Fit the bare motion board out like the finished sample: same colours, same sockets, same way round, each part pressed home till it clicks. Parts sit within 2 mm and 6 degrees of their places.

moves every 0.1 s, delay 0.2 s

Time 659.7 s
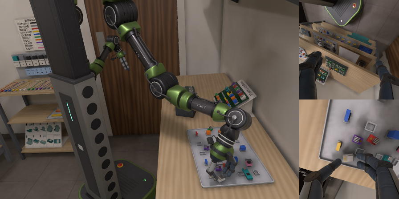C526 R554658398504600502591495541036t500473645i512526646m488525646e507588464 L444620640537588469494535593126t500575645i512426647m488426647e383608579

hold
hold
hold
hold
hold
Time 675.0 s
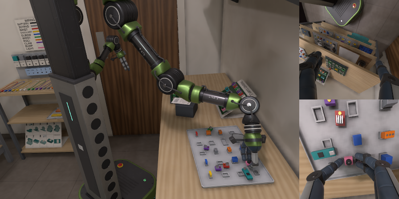C526 R587661415500600505505495600028t500477646i512522647m488523647e515588474 L444620640537588469494535593126t500575645i512426647m488426647e383608579

Ri500498500
Rt500504499i500497499m500496499
Rt500508497i500494498m500494498
Rt500511496i500491497m500491497
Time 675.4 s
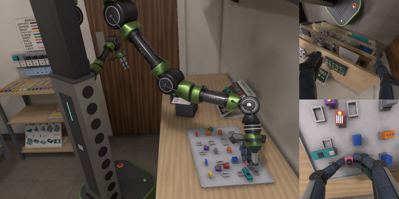C526 R587661415500600505505495600019t500482646i512517647m488518647e515588474 L444620640537588469494535593126t500575645i512426647m488426647e383608579

Ri500491497m500491497
Ri500490497m500490497
hold
hold
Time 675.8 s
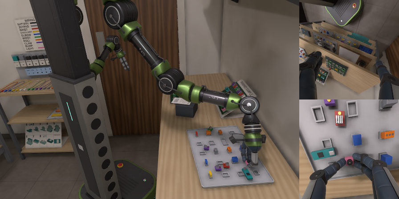C526 R587661415500600505505495600015t500484645i512516647m488517647e515588474 L444620640537588469494535593126t500575645i512426647m488426647e383608579

hold
R498496500
R498482500
R498468501
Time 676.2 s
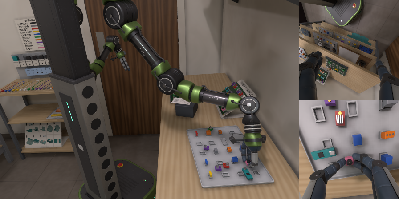C526 R587661415500600505505495600015t500484645i512516647m488517646e515588474 L444620640537588469494535593126t500575645i512426647m488426647e383608579

R497466505500498500500
R493475513500496500500
R488488528500492500500
R482495543500488500500
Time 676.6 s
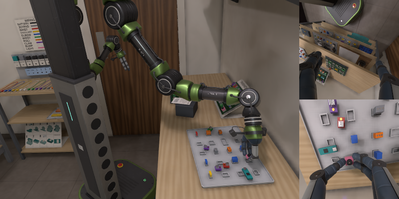C526 R586652416500600505504495600015t500484645i512516647m488516646e513589475 L444620640537588469494535593126t500575645i512426647m488426647e383608579

R476499558500484500500
R472499567500482500500
R470499573501480500500
R469499575501479500500
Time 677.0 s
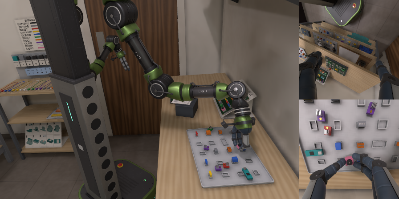C526 R580650431500600505489495599015t500484645i512516647m488516646e504597484 L444620640537588469494535593126t500575645i512426647m488426647e383608579

R469499575501479500500
R468499575501479500500
R468498576501479501500
R468494576501479501500
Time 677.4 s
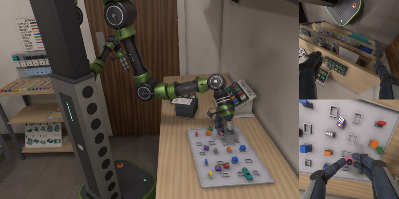C526 R570650458499600504465496594015t500484645i512516647m488516646e486605497 L444620640537588469494535593126t500575645i512426647m488426647e383608579

R469484576501479501500
R470473575501479500500
R470465575501479500500
R469462576501479500500
